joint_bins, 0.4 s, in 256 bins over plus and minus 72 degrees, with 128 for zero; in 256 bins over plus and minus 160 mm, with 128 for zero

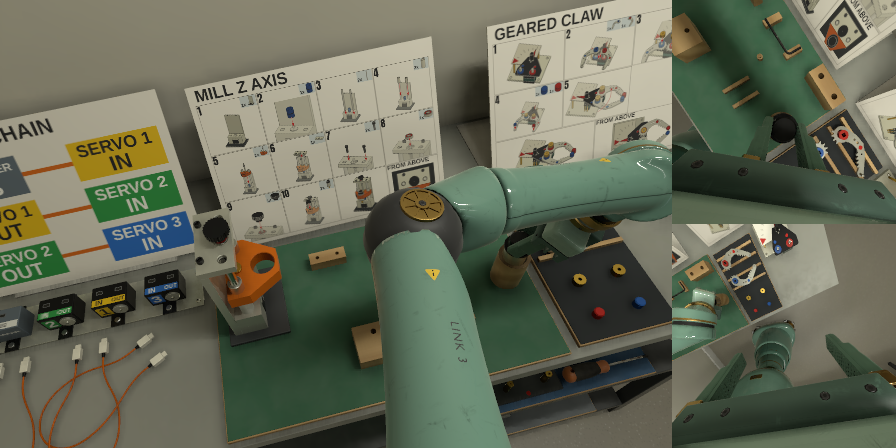R joints 140 41 -103 101 -99 124 -164, 423 -199 426, 0 0 -100, 0 -100 0, 110. L joints 91 8 -98 84 108 -121 -5, 518 58 126, 23 35 -91, 84 -55 0, 31. Torso joints 326. Base. Camera 137 304 737, 58 5 -82, -2 -100 -7

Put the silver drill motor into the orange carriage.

128 128 128 128 128 128 128 255 140 130 129 133 143 122 132 1 128 128 128 128
